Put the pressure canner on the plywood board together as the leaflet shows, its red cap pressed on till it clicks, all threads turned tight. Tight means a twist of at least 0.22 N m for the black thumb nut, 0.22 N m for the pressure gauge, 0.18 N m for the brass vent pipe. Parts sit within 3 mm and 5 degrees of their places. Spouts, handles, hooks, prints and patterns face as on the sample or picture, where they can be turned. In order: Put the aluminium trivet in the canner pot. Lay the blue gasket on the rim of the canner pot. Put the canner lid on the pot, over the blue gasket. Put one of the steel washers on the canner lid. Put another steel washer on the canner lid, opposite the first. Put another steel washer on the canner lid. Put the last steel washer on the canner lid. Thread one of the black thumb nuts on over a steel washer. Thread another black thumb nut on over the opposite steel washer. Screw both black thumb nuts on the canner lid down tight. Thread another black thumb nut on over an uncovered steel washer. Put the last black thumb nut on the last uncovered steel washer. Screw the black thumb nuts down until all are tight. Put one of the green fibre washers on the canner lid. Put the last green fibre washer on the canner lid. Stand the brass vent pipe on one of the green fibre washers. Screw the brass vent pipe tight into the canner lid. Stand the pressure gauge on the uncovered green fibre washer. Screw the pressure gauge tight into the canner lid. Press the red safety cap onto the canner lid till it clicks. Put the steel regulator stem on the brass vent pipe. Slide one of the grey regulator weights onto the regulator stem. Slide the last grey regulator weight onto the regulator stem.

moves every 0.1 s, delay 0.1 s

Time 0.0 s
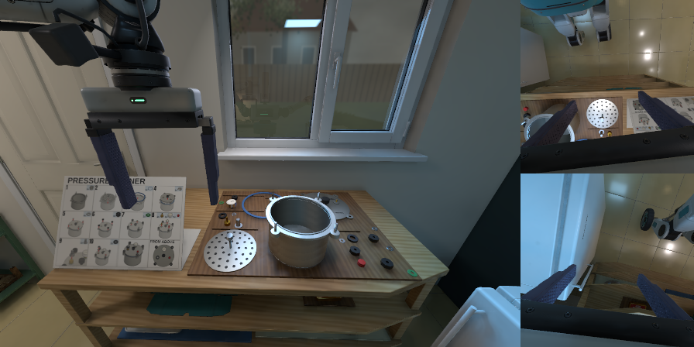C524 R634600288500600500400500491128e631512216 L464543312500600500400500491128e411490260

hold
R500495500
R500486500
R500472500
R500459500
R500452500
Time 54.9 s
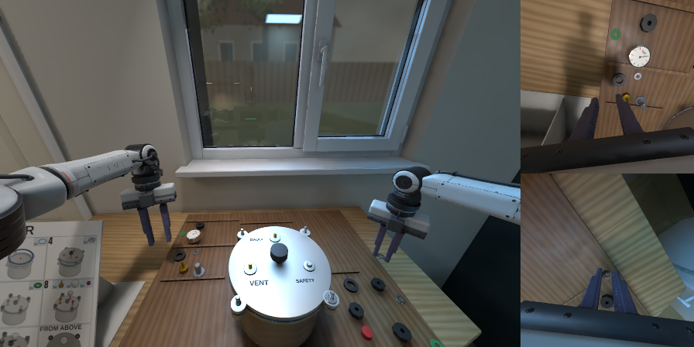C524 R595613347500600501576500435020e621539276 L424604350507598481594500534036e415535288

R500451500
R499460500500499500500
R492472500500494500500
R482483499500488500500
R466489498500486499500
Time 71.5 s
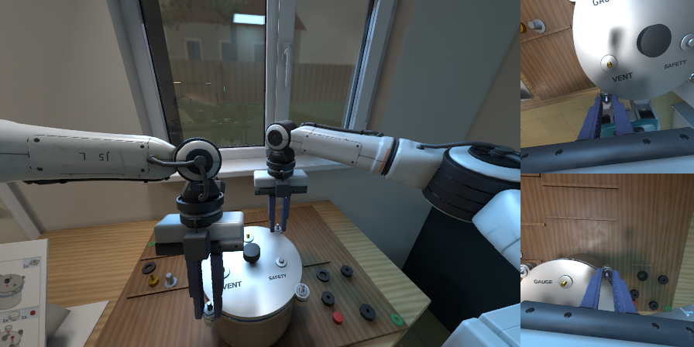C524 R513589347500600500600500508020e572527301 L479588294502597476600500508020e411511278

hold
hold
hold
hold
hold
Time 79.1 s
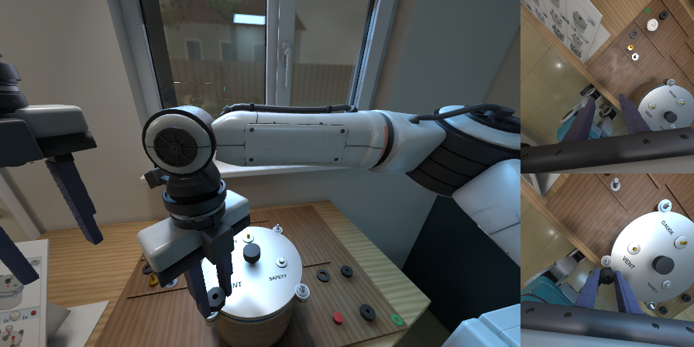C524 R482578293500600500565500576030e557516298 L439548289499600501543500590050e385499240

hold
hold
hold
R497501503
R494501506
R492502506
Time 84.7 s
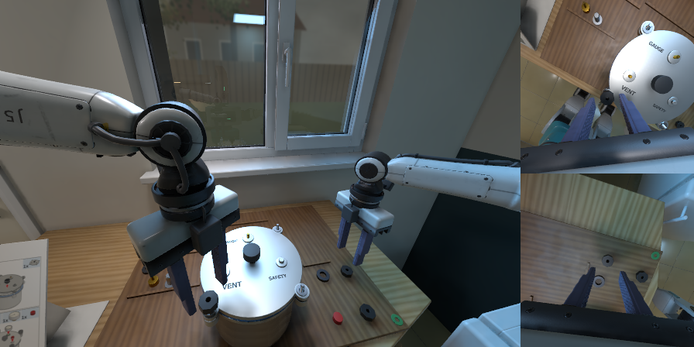C524 R565606339500600499525499403050e613530283 L478577296500600500565500576050e410496267

R505521503500521500500
R502513501500513500500
R500507500500507500500
hold
hold
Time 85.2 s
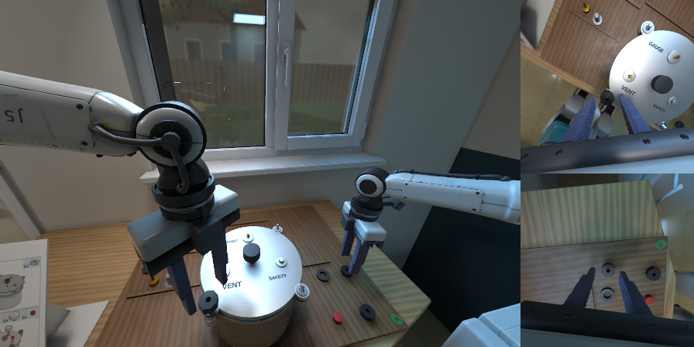C524 R567615340499600499495499400050e613533283 L478577296500600500565500576050e410496267

hold
R500505499501498499500 L500508500
R500511499 L500516500499499500500
R500517499500498500500 L500517500
R499520499500497500500 L500514500500499500473
R499515499 L500508500
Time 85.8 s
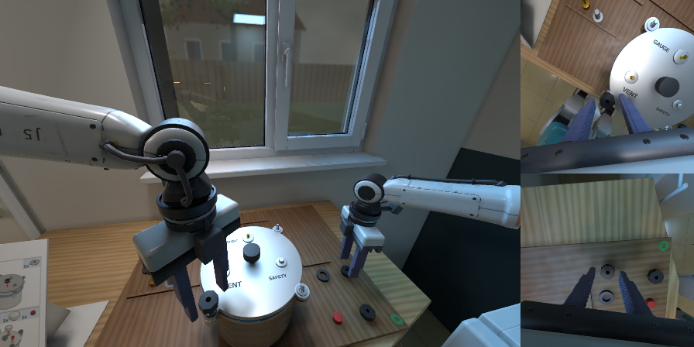C524 R567620340500600500498500400050e613535283 L478583296500600499564501576050e411498268

R500509500
R500504500 L500500500500501500500
R500502500500500500460 L500500500500505500500
R500500500500499500460 L500500500500524500500
R500500500500500500460 L500500500500543500492e495510506
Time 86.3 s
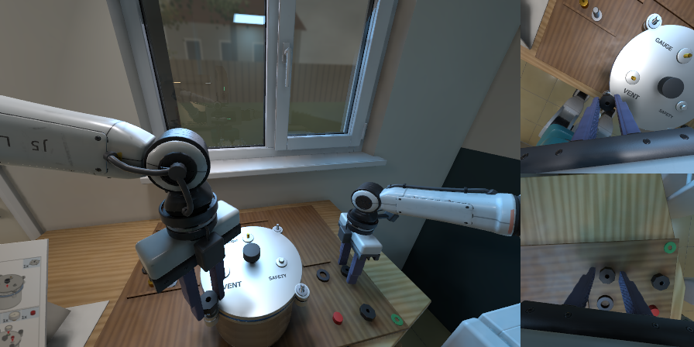C524 R567625340501600500500500400050e613537284 L478585296500600500570500571031e410500270

L500500500500551500500
L500500500500553500500
R500500500500500500469 L500500500500553500500
L500500500500553500500
L499500500500553500500e496512505
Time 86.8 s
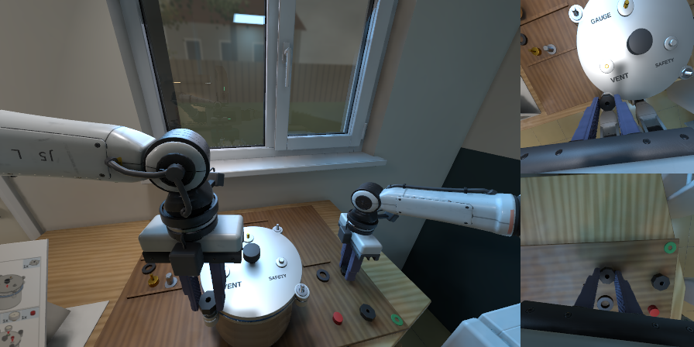C524 R567625340501600500500500400030e613537284 L478585296500600500600500490031e408506273

L499500500500552500500
L499500500500552500500
L499500500500553500500
L499500500500553500500e497511504
L499500500500553500500
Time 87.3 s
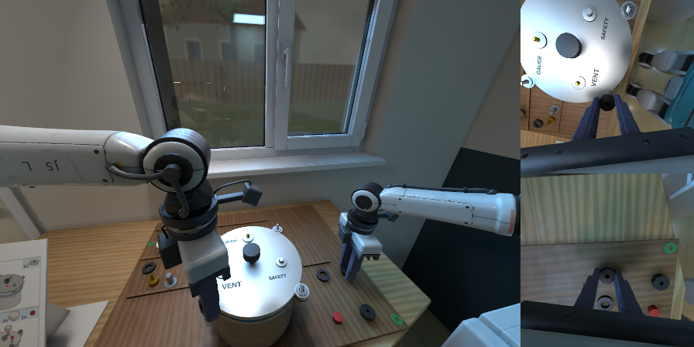C524 R567624340500600500500500400030e613537284 L478585296500600500544500410031e406514277

L499500501500553500500
L499500501500553500500
L499500501500552500500e499510504
L499500501500552500500
L499500501500553500500
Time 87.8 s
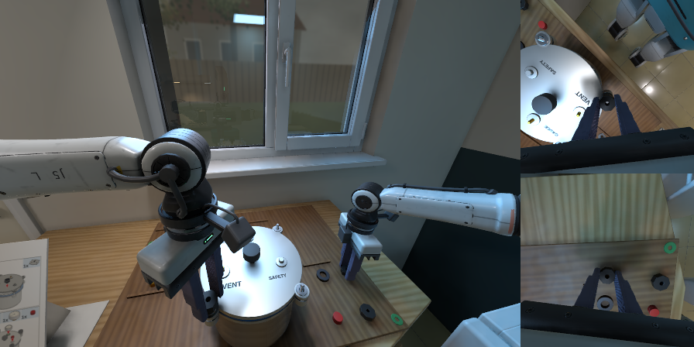C524 R567624340500600500500500400030e613537284 L478585296500600500447500415031e405520280

L499500501500553500500e500509503
L499500501500553500500
L499500501500553500500
L500500501500553500500
L500500501500553500500e502507503
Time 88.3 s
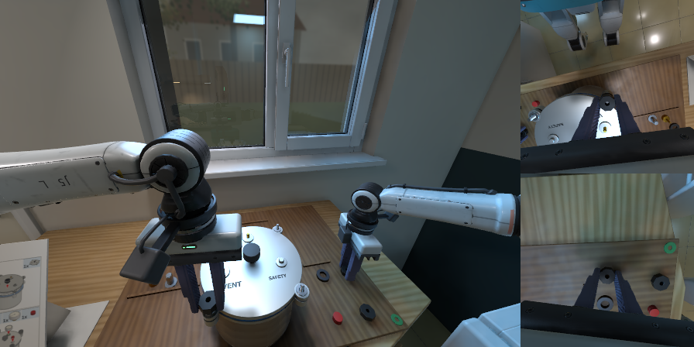C524 R567624340501600500500500400030e613537284 L478585295500600500400500501031e405526282

L500500501500553500500
L500500501500549500500
L500500501500530500500
L500500501500510500500
hold
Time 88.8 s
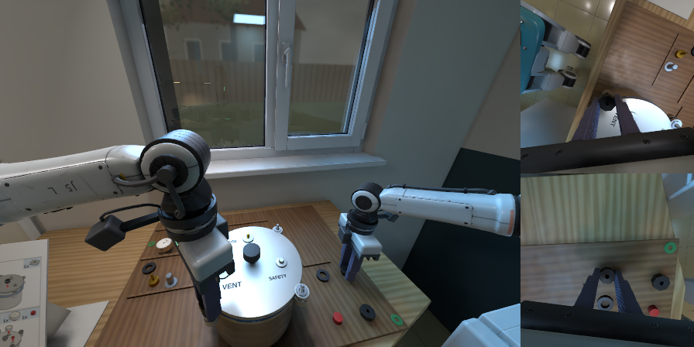C524 R567625340501600500500500400030e613537284 L478585295500600500436501577031e405531283

hold
R500493500
R500487500500498500500
R498486500500490500500e500491498
R494486501500481500500
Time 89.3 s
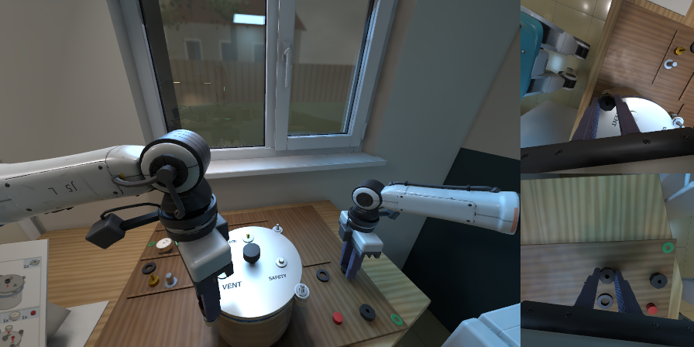C524 R567622340501600500501500400030e613536284 L478585296500600500437501578031e405531283

R485480501500473500500
R475472501500468500500
R465466502500467500500
R458463503500469500500e474481515
R454463503500472500500
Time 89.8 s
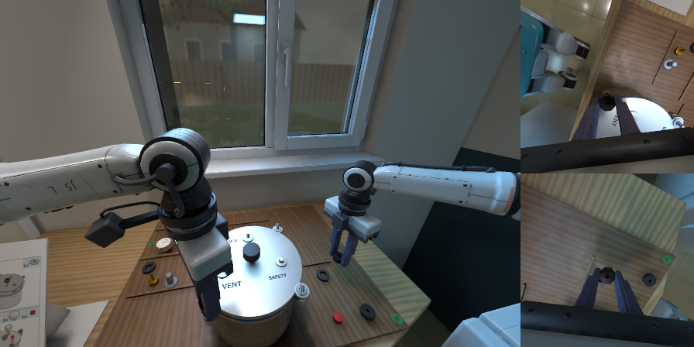C524 R556608340500600501551501414030e608531287 L478585296500600500437501578031e405531283

R452463503500474500500
R452463503500476500500
R452464503500475500500
R453467502500471500500e461486510
R457472502500468500500e461487508
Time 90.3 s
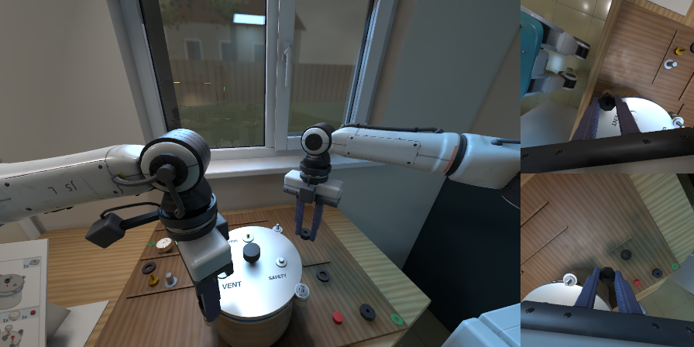C524 R530587342500600501587500450030e589522295 L478585296500600500437501578031e405531283

R468480502500468501500
R479490502500471501500
R489497501501478500500
R496500501501486500500
R500501501500493501500
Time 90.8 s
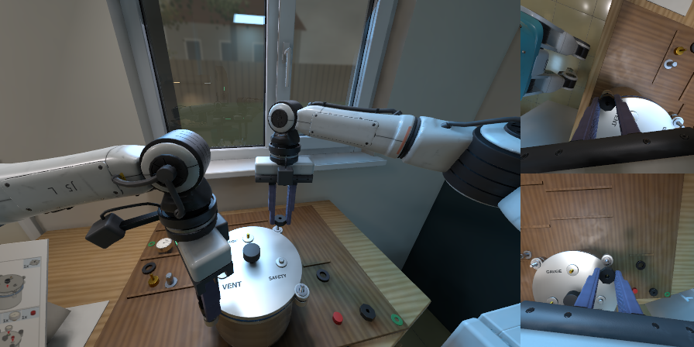C524 R514578342500600501600500503030e574520298 L478585295500600500437501578031e405531283

hold
hold
hold
hold
R499501504500500499500
R499502508
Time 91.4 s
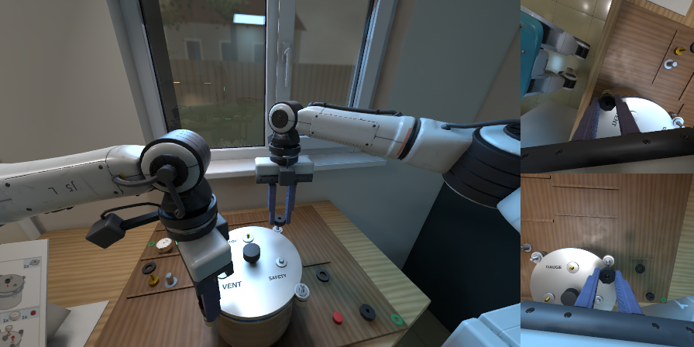C524 R514578342499600501600501509030e575520298 L478585296500600500437501578031e405531283

R499503510
R499503510
R499505506
R500507502
R500508501e500500500
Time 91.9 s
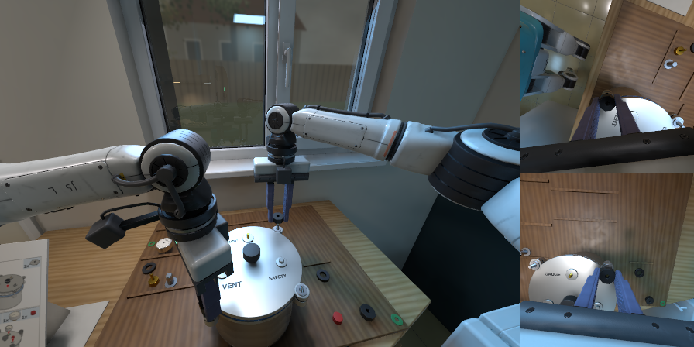C524 R513580347500600500600500509030e571522299 L478585295500600500437501578031e405531283

R500507501
R500504500500500499500
hold
hold
hold
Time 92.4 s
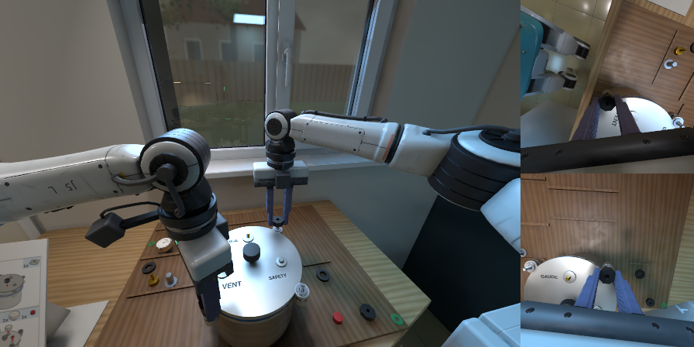C524 R513583347501600501600499509030e571522300 L478585296500600500437501578031e405531283

R500504500 L500500501500499500511
R500507500500504500500 L500500501500496500500
R500506501500522500500 L500500501500487500500
R500502500500541500500e499497499 L500500501500477500500e500492498
R499501500500549500500 L500500500500465500500
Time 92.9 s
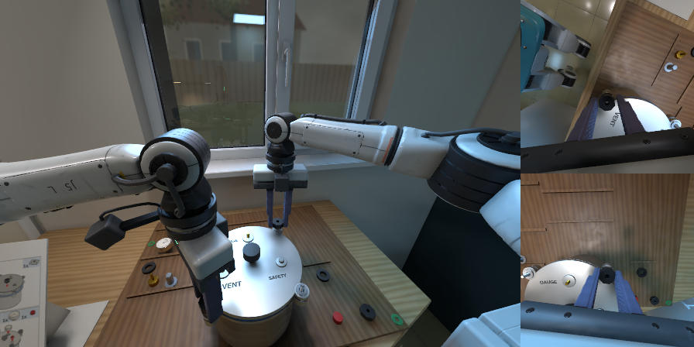C524 R513584347501600501600499494031e571523300 L478585296500600500431500572042e405531283

R499501500500550500500e497495499 L500500500500454500500
R499501500500551500500 L501500500500450500500
R499501500500551500500e499495498 L500500500500450500500
R499501500500550500500 L500500500500450500500
R499501500500551500500e498494498 L500500500500449500500
